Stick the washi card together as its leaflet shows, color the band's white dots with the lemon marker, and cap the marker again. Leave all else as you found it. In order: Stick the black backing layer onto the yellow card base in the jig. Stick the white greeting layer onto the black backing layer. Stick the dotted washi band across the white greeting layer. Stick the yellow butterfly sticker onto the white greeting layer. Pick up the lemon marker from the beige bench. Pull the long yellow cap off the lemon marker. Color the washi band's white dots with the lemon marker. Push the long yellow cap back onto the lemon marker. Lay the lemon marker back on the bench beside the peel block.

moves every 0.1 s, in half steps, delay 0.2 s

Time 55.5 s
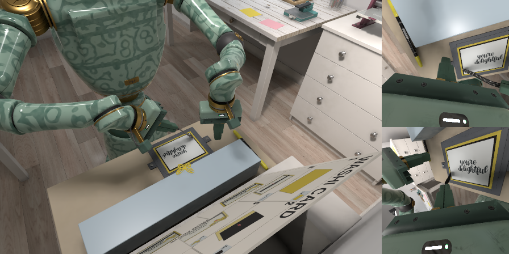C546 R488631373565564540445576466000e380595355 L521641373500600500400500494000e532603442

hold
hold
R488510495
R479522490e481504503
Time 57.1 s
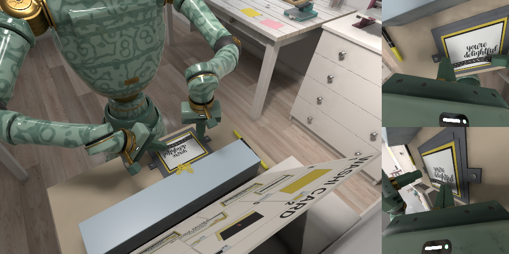C546 R480648368565564540445577466000e373603359 L504649380501600500400501494000e531609444

R500500500 L491518504
hold
hold
L499496503
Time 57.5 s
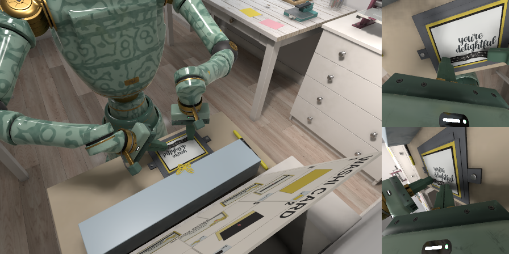C546 R480648368565565540445576466000e373603358 L500652381500600499400500494000e529612445

R500500500500502500500 L496488500
R500498500 L485486492
L472494485
L480506487
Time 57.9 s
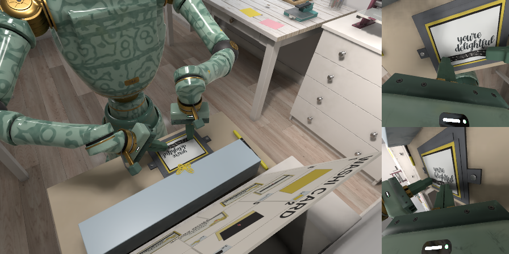C546 R480648368565565540445576467000e373603358 L499650380500600500400500494000e529611444

L493514495
L500512500500500500500
R501498502500500500510
R501500502500500500509
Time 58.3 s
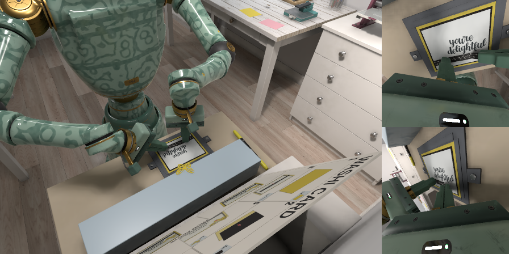C546 R480648368565565539445576467000e373603358 L496652379500600500400500494000e527611442

L501504502
hold
R498498501
R496492497
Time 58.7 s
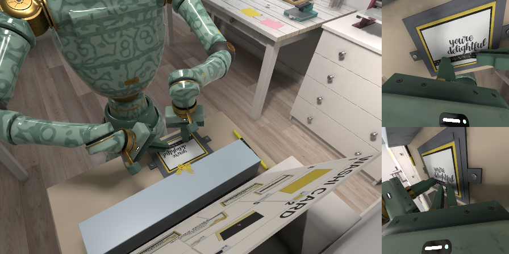C546 R480648368565565539445576467008e373603358 L496652379500600500400500494000e527611442

R494488496
hold
hold
R500498500
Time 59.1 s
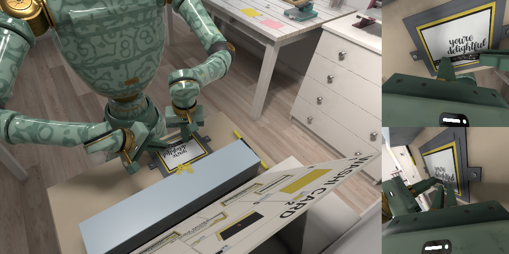C546 R479646368565565539445576467008e372602358 L496652379500600500400500494000e527611442

hold
R497496499
R489488492
R477478485500502500500 L501502502
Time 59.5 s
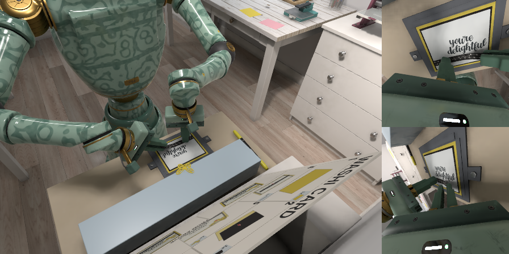C546 R479646368565565540445576467008e372602358 L496652379500600500400500494000e527611442

R465470475502514495500e452480502 L501494502
R458468465504528489500e430478508 L498488501
R454466460504536489500 L485486492
R452468461504538489500 L472494485
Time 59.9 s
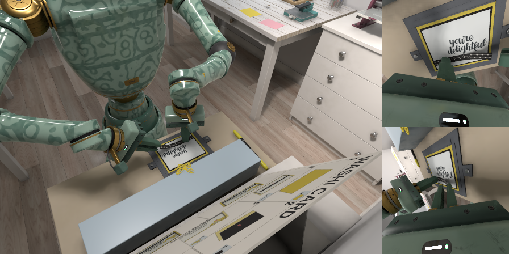C546 R473640363571562533444579473008e363598359 L496651379500600500400500494000e527610442

R455470462504536489500 L479508488e476508487
R459474462504536489500 L491516495
R466478468501538493500 L498512501
R473484473500540496516 L501502502
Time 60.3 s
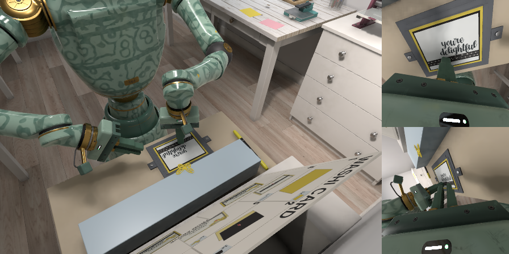C546 R463634354582555513446583490008e348594363 L492652376500600500400500494000e523611440

R480488477501538497500 L501494502
R482490478501538497500 L500488500
R485490478501540497500 L487488491
R483492479499540498500 L472494485
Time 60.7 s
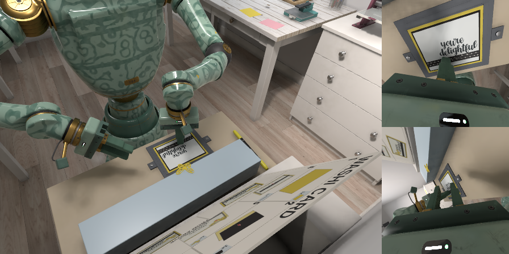C546 R458631349584553490447585506024e341592366 L492651376500600500400500494000e523611439

R485494478500540500500 L479506488
R486494480500540500500 L493514495
R487494482500540500500 L500512500
R487494482499542498500
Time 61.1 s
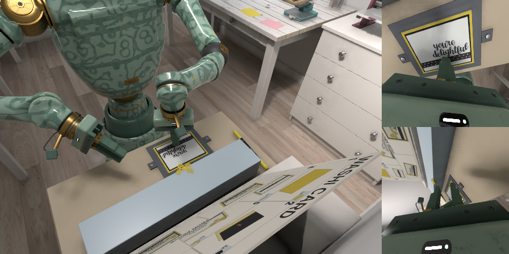C546 R455630344578553467452585521024e340597369 L488652374500600500400500494000e520610437

R484494481499542498500 L499494503
R485494483498540501500 L498488501
R486494485499540503500 L485488492
R484496486501540502500 L472494485
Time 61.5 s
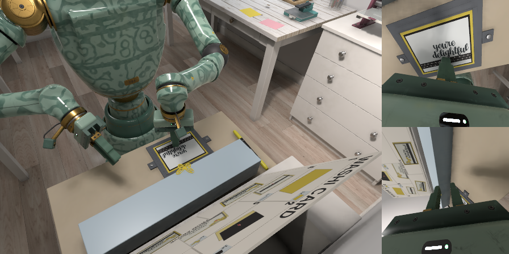C546 R451629341566552445460585534024e343604370 L488651374500600500400500494000e520610437

R483496484500540500500 L479506488
R484496486500538500500 L493514495e485514501
R490498494501524502500 L501512502
hold
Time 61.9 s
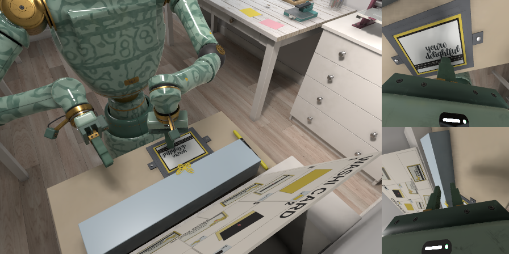C546 R448628337548552429472586544024e351611370 L484652371500600500400500494000e516610435

L501496502
R503500501498500501500 L498488501
L485486492
L472494485
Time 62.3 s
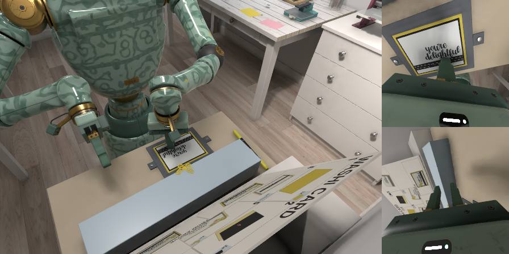C546 R448628337544552427473585545024e352613370 L484651371500600500400500494000e517610435

L478506486
R498500501 L493516495
L501512502
L501502502
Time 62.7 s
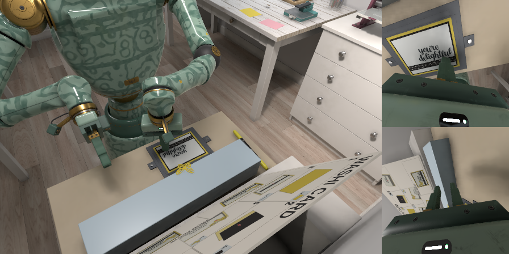C546 R448628337544552427473585544024e352613370 L481652369500600500400500494000e513609432

L501494502
L498488501
L488488493
L475494486
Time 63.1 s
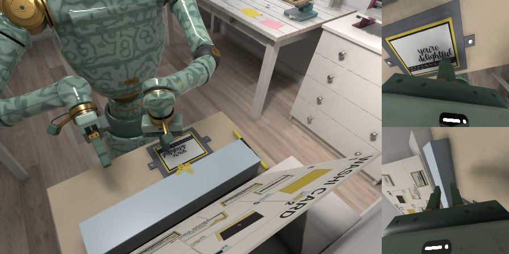C546 R448628337544552427473585544024e352613370 L481651369500600500400500494000e513609432

L479506488
L491514495
L500512500
L501502502
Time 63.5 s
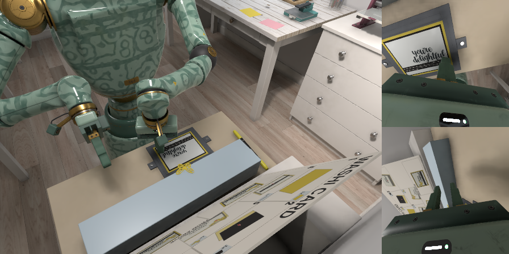C546 R447628337544552427473585544024e352613370 L477652367500600500400500494000e509608430

L501492502
L507482505
L537474522
R506498504 L570476539e566502534
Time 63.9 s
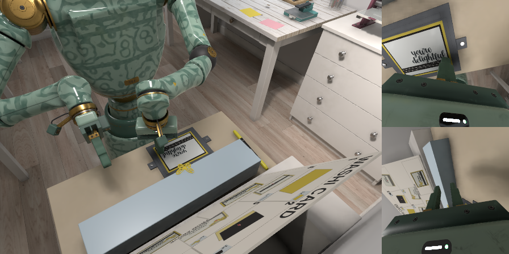C546 R448628337544552427473585544024e352613370 L478650367500600500400500494000e510608430

R538498514 L590478547e576502545
R571496527 L591478549e576496550
R590496534 L592476551e574490550
R591494535500498500500 L592478551e570488552
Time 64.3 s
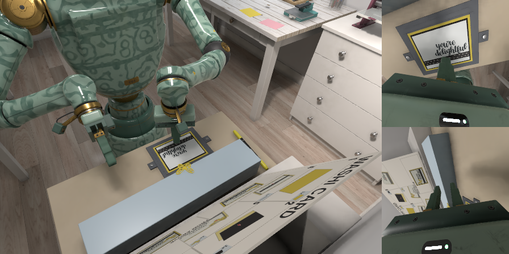C546 R455628340544552427472585544024e361617370 L494645376500600499400500494000e525608439

R591494535 L591478549e565486555
R590494534 L591476549e559484556
R590494534 L592476551e553482558
R583496533499498498500 L592478551e550482560
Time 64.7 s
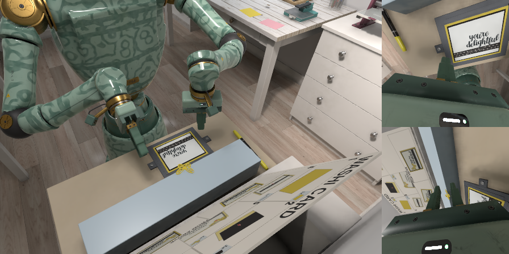C546 R475627347545552428472585544024e384623372 L513641386500600499400500494000e539605451

R551496522 L591478549502500499500e544482558
R518498509 L585478545e537484553
L552484528
hold
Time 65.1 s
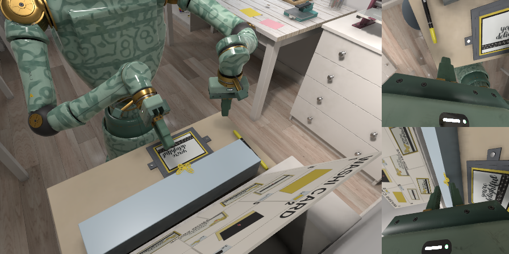C546 R486626351546552428472585544024e396624374 L532636396500600499400500494000e549602463

L501500502
hold
R500500500
R504508494488500493500
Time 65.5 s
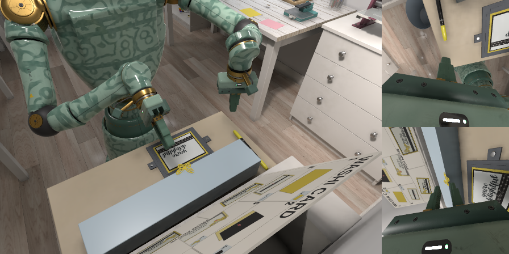C546 R486626351546552428472585544024e396624374 L535635398500600500400500494000e550601465

R507516488475500486500
R509520487471500481500
R509520487470500479500
R509520487470500479500
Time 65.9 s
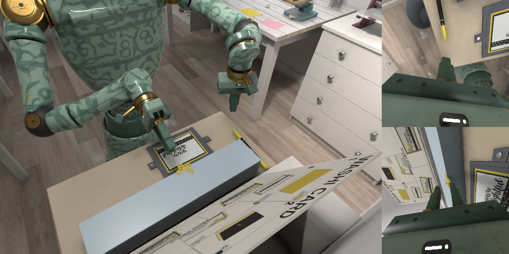C546 R488629349549537421480593531024e392624373 L534635398500600500400500494000e550601465

R509520487468500480500
R511518486468500480500e501500502
R513516485473498482500
R514512479481498489500
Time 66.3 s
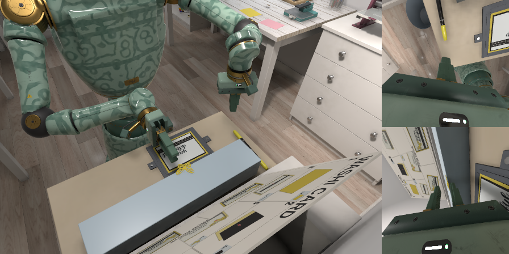C546 R490633346553511416494599509024e391625374 L534635398500600500400500494000e550601465

R515508477490500494500
R510502484
hold
hold
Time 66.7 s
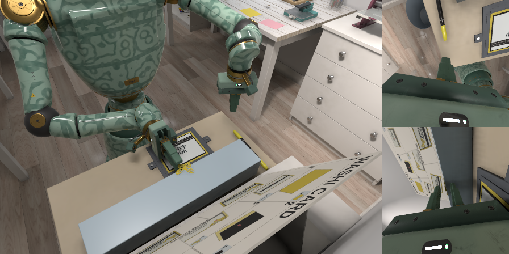C546 R493635341553500415500600500024e393624374 L535635398500600500400500494000e550601465

hold
R498498501500500500476
hold
hold
R500500500
